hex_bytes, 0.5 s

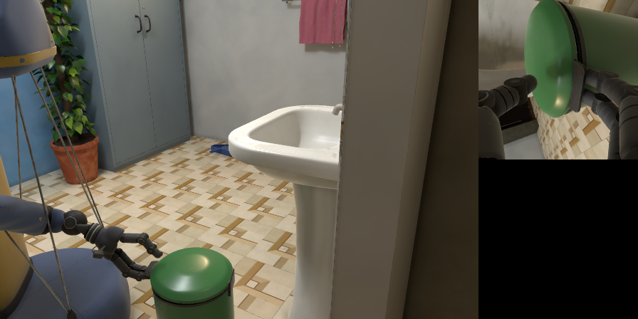R -295 697 960, 87 48 -14, -47 88 8, 57, tips 0 -40 176, 15 39 178, -15 39 178. Camera 1084, -1 36 93, 100 3 0

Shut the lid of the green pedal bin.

7F884D82381C7FE807A15800800800800800800800800800
